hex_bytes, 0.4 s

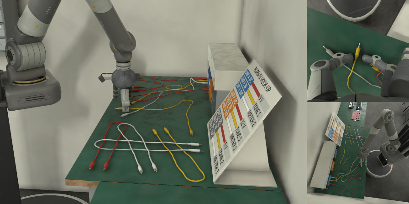R -121 554 1409, 0 100 2, -16 -2 99, 23, tips 0 -24 158, 30 125 157, 0 22 161, -30 124 158. Base. Camera 560, 0 35 94, 100 0 0

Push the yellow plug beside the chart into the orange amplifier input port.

8B98017CE800800800D80800800800800800800800800800800800800800800800
